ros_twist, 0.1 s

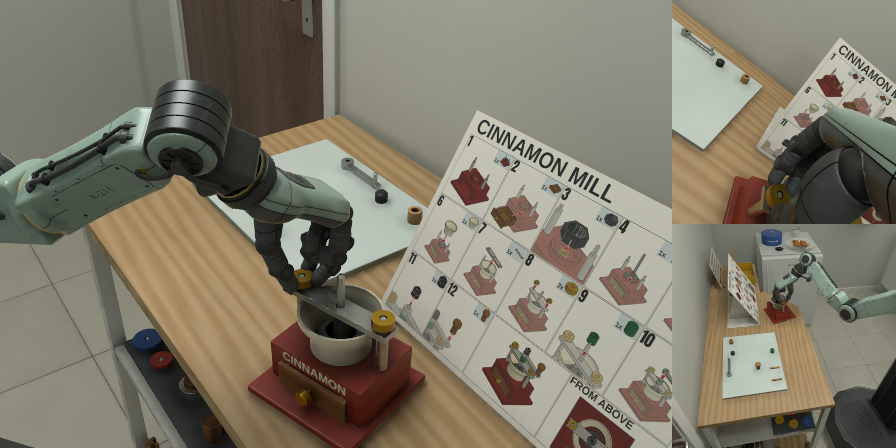R 470 -545 146, 1 0 -100, 99 -15 0, 15, tips 13 38 148, 32 71 150, 8 72 149, -13 49 72. Base. Camera 47 -1087 668, 55 63 -55, 75 -66 0

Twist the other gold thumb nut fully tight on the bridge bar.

twist: {linear: {x: 0.000, y: 0.002, z: 0.004}, angular: {x: -0.02, y: 0.02, z: -0.63}}
gripper: {position: 0.000}
thumb: {thumb_x: 0.006, thumb_y: 0.026, thumb_z: -0.016}
index: {index_x: -0.001, index_y: -0.011, index_z: 0.000}
middle: {middle_x: -0.003, middle_y: -0.012, middle_z: -0.002}
ring: {ring_x: 0.000, ring_y: 0.004, ring_z: -0.010}
cmd_vel: {linear: {x: 0.000, y: 0.000}, angular: {z: 0.00}}
